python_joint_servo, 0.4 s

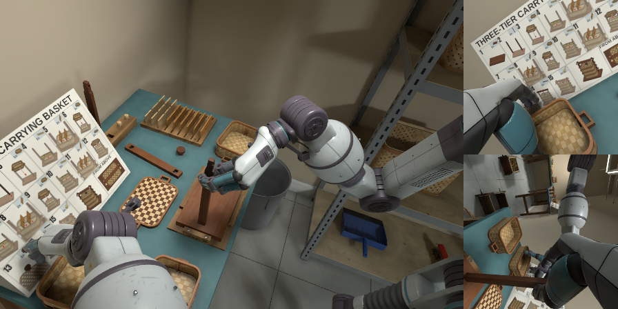R joints 21 13 -16 131 35 -73 -72, 593 -32 229, 77 3 -64, 3 100 7, 11, tips 21 41 153, 30 72 155, 6 73 155. L joints 75 41 -79 86 39 -57 57, 818 199 76, 0 -1 -100, -100 -2 0, 119, tips 21 20 149, 30 -136 151, 6 -136 151. Torso joints 542. Base. Camera 487 456 795, 10 -71 -69, -95 -28 15
right.servo_j([0.373, 0.225, -0.275, 2.288, 0.615, -1.277, -1.254])
right.gripper.move(0.011)
right.move_thumb(0.021, 0.041, 0.153)
right.move_index(0.030, 0.072, 0.155)
right.move_middle(0.006, 0.073, 0.155)
left.servo_j([1.306, 0.716, -1.373, 1.498, 0.689, -0.990, 0.989])
left.gripper.move(0.119)
left.move_thumb(0.021, 0.020, 0.149)
left.move_index(0.030, -0.136, 0.151)
left.move_middle(0.006, -0.136, 0.151)
torso.move(0.542)
base.move(0.000, 0.000, 0.000)

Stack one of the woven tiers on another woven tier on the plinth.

right.servo_j([0.449, 0.227, -0.275, 2.232, 0.677, -1.362, -0.970])
right.gripper.move(0.039)
right.move_thumb(0.021, 0.026, 0.153)
right.move_index(0.030, 0.089, 0.155)
right.move_middle(0.006, 0.088, 0.155)
left.servo_j([1.278, 0.700, -1.382, 1.462, 0.657, -0.954, 1.002])
left.move_thumb(0.021, 0.019, 0.149)
